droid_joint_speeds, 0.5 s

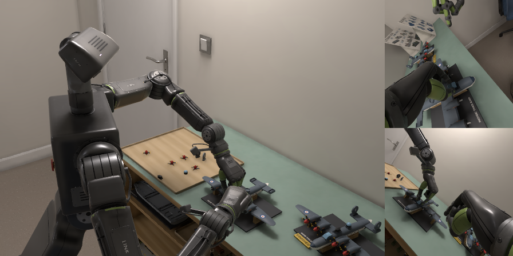R joints 3 51 -19 125 65 -25 -14, 440 -136 158, 45 47 -76, 55 53 65, 0, tips 21 44 80, 18 48 124, 6 44 74, -10 40 66, -22 38 59. L joints 88 32 -111 94 94 -29 -10, 487 29 77, 0 -3 -100, -37 93 -3, 3, tips 15 -34 125, 16 -60 126, 7 -45 63, -10 -43 56, -22 -42 51. Torso joints 460. Base. Camera -28 -1123 969, 28 85 -45, 95 -31 1

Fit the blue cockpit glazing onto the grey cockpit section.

[0.00, 0.00, 0.00, 0.00, 0.00, 0.00, 0.00, 1.00, 0.000, 0.000, 0.000, 0.000, 0.000, 0.000, 0.000, 0.000, 0.000, 0.000, 0.000, 0.000, 0.000, 0.000, 0.000, -0.04, 0.02, 0.01, 0.00, 0.01, 0.04, -0.06, 1.00, 0.000, 0.000, 0.000, 0.000, 0.000, 0.000, 0.000, 0.000, 0.000, 0.000, 0.000, 0.000, 0.000, 0.000, 0.000, 0.000, 0.000, 0.000, 0.000]
